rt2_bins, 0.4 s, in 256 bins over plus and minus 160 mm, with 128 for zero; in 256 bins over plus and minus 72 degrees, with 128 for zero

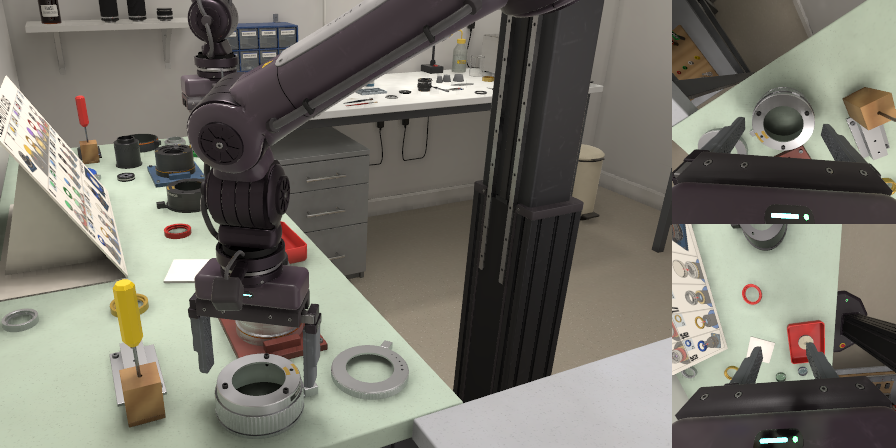R 386 -199 181, 0 0 -100, -100 1 0, 62. L 465 241 57, 0 0 -100, 81 -58 0, 110. Base. Camera 611 774 471, -38 -84 -40, -91 41 1

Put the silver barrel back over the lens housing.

0 128 128 128 128 128 128 111 128 128 118 128 128 128 0 128 128 128
